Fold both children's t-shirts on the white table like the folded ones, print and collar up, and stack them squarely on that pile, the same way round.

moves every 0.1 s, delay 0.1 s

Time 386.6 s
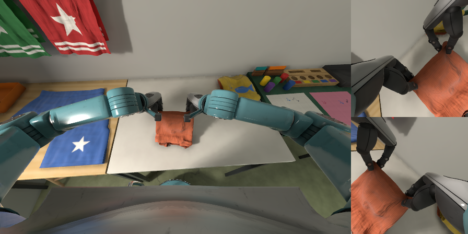C557 R512602326487599505481493598003t516533625i522550626m509552626e595571287 L479601327513599504479507403003t516468625i522450626m505451627e397570285 E500557

R501467505506499502500 L500467503506497499500
R501468508506499502500 L500468506506496498500
R502468512507500502500 L501468509507496498500
R502468514507500502500 L502469511507497498500
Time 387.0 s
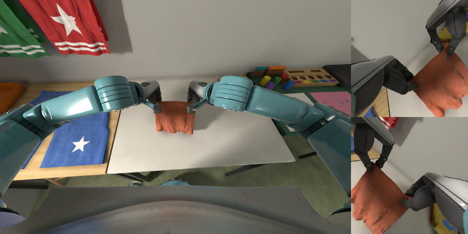C557 R513587329484598514481483597003t516533625i522550626m509552626e596566290 L479587329515598514484517403003t516468625i522450626m505450627e398566288 E500557

R503470515506499502500 L503470513506497498500
R503473516506499502500e504486504 L502473514506497498500
R503476517506500502500e504487504 L502476514506497499500
R502478517507500502500 L502478515507497499500
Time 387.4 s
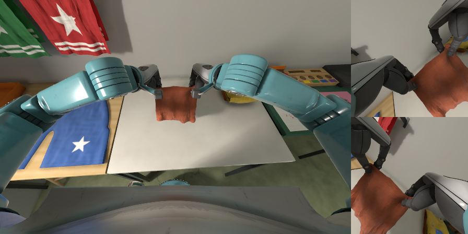C557 R514575336481596522481474595003t516533625i522550626m509552626e596561292 L481575335517596524489526404003t516468625i522450626m505450627e400562292 E500557

R502480517507501502500 L502480516507497499500e505490507
R503482518506501502500i496475487 L502482517506498499500e504490506
R502485518505501501500 L502485518506498499500e504492505
R502487518505501501500 L502487518506498499500
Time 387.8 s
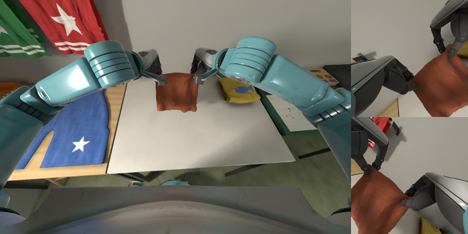C557 R515566344479593531483465592003t516534625i522551626m509552626e597557294 L482566342517593533493535406003t516467625i522450626m505450627e403558296 E500557

R502488517505500501500 L501488517505498499500
R502489516505500501500 L501490515504498499500
R502492512504501501500t504537483 L501493511503499500500
hold
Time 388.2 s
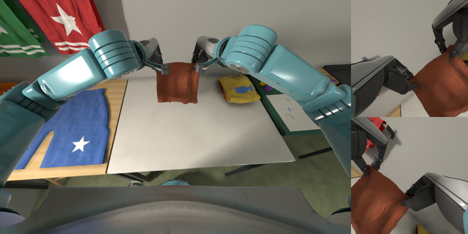C557 R515561352478590537484459590003t516534625i522551626m509552626e597555295 L482562350517590540496541409003t516467625i522449626m505450627e405556297 E500557

R500500501 L500499501501500500500
hold
L500500500
hold
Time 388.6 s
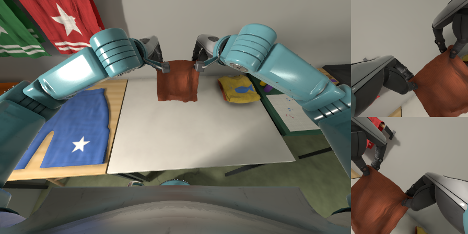C557 R515561352478590538484458589003t516534625i522551626m509552627e596555295 L482561350517590541496542409003t516467625i522449626m505450627e405556298 E500557

hold
hold
hold
hold
